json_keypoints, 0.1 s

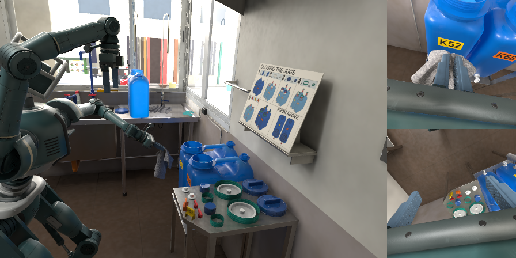R 352 -24 1316, 0 0 -100, 0 100 0, 110. L 516 420 885, 81 18 -56, 22 -98 0, 9. Base. Camera 600 -972 1482, 7 95 -32, 100 -5 6
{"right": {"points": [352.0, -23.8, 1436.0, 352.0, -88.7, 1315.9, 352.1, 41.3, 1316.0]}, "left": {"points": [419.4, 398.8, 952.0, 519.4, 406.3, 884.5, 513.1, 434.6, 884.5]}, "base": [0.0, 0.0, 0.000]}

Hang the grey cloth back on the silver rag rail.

{"right": {"points": [351.8, -23.9, 1436.0, 351.8, -88.7, 1316.0, 351.8, 41.3, 1316.1]}, "left": {"points": [397.0, 404.8, 971.0, 496.6, 413.4, 903.5, 491.4, 437.9, 903.5]}, "base": [0.2, 0.0, 0.000]}
